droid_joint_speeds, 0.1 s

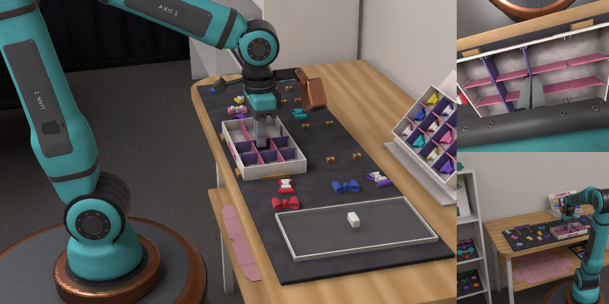R joints -13 -17 133 0 64 -11, 435 86 37, 0 0 -100, -40 92 0, 1. Camera 676 -1183 658, -22 87 -45, 97 22 -5

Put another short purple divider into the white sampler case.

[0.01, 0.00, 0.00, 0.00, 0.01, -0.01, 0.85]
